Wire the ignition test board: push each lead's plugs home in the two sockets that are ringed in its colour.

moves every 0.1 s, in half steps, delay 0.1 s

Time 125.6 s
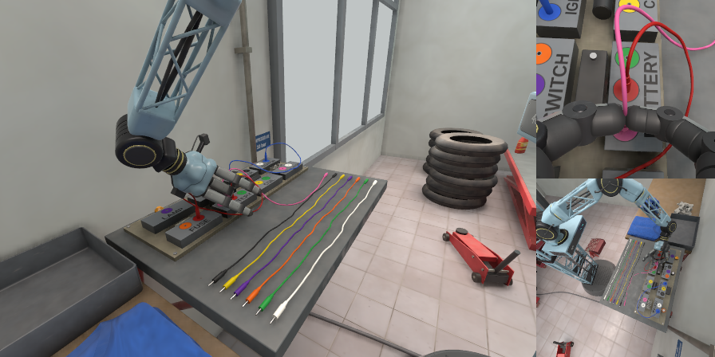C523 R462578412541571558581501442000t500488657i530606671m500509659r470606670e514451344

hold
Rt500515491i500498501m500476484r500498501
hold
Rt500516491i500498501m500475483r500498501
hold
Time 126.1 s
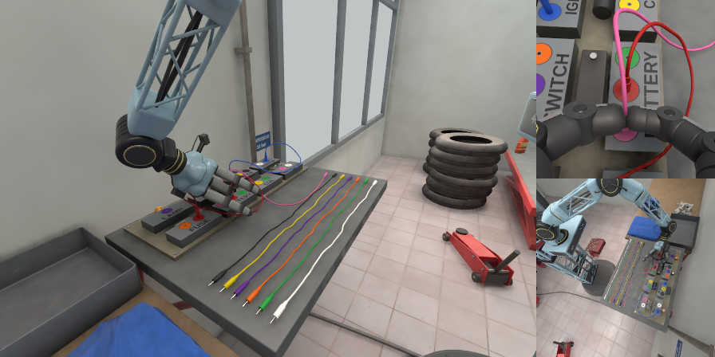C523 R462578412541571558581501442000t500488657i530603672m500509659r470603672e514451344

Rt500517490i500498501m500473482r500498501
hold
Ri500498501m500472481r500498501
hold
Rt500518489i500497502m500471480r500497501
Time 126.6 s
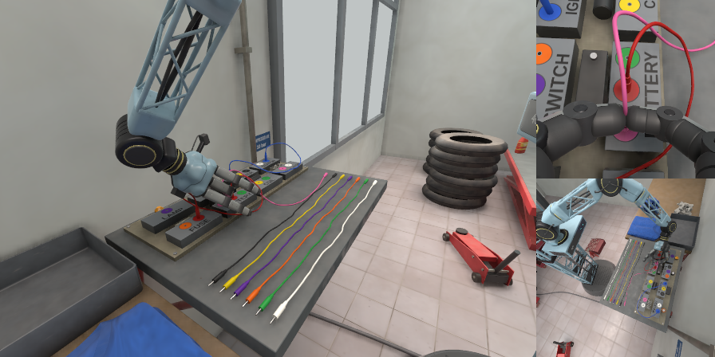C523 R462578412540571558581501442000t500488657i530601673m500509659r470601673e514451344

hold
Rt500519488i500497501m500470478r500497501
hold
Rt500519487i500498501m500469477r500498501
R501518498
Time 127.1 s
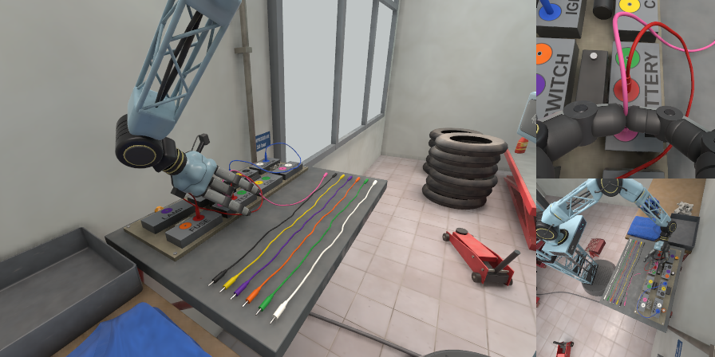C523 R462578412540571558581501442000t500488657i530597675m500509659r470597674e514451344

R501520498t500520487i500498501m500469476r500498502
R503522499
hold
R501522498
R501522498
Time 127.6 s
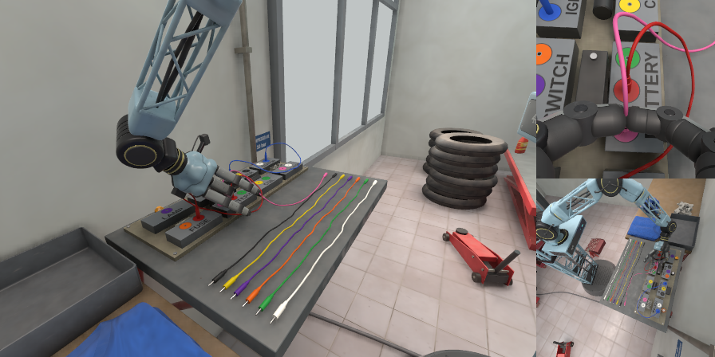C523 R462578412540571558581501442000t500489656i530595676m500509658r470596676e514451344

hold
hold
hold
R501516498t500518489m500470479r500500499
R501512498t500510494i500510495m500482488r500510495
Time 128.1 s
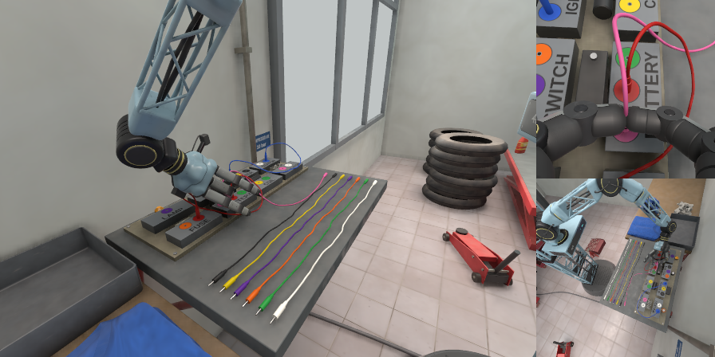C523 R462578412540571558581501442000t500489656i530595676m500509658r470595676e514451345

R499506497499500497500t500496500i500517491m500501498r500521487
R499502497t500487503i500522487m500513502r500522486
R499502497t500486503i500516489m500515502r500519486
Rt500487502i500515489m500515502r500512491
Rt500494500m500506501
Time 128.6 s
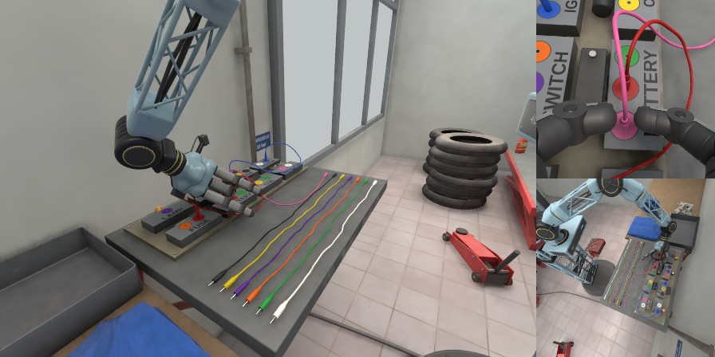C523 R462578411541571557581500442018t500478658i530617663m500520660r470619661e514451344

R500496500t500499499m500501500r500504497
R498488499493500505500m500498500
R496478495484500512500t500501500
R495464493476500518500
R495458488469500522500
